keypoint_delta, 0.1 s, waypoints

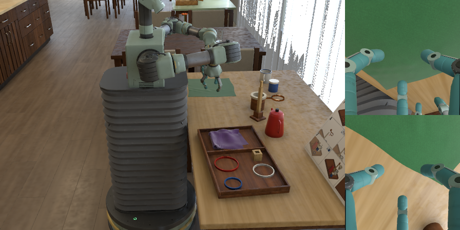R 217 805 1849, 6 97 25, 100 -7 5, 64, tips 0 -40 147, 35 20 147, -35 20 147. L 208 811 2028, -2 98 -22, 100 3 6, 64, tips 0 40 146, 35 -20 146, -34 -20 146. Base. Camera 883, -1 47 88, 100 2 0

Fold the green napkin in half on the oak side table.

R502505536495500501504499500t500500500i500500500m500500500 L505503545496503504489494490t500499500i500500500m500500500 B500499500
